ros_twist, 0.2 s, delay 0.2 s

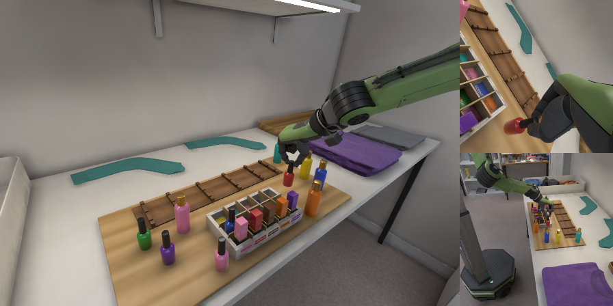R 313 -501 137, -8 -28 -96, 94 -35 3, 2, tips 15 33 124, 16 57 125, 7 44 67, -10 40 59. Base. Camera 340 46 418, 24 -86 -45, -96 -28 3

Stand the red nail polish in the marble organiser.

twist: {linear: {x: -0.012, y: 0.135, z: 0.102}, angular: {x: 0.07, y: 0.02, z: 0.70}}
gripper: {position: 0.000}
thumb: {thumb_x: 0.000, thumb_y: 0.000, thumb_z: 0.000}
index: {index_x: 0.000, index_y: 0.000, index_z: 0.000}
middle: {middle_x: 0.000, middle_y: 0.000, middle_z: -0.007}
ring: {ring_x: 0.000, ring_y: 0.000, ring_z: 0.000}
cmd_vel: {linear: {x: 0.000, y: 0.000}, angular: {z: 0.00}}
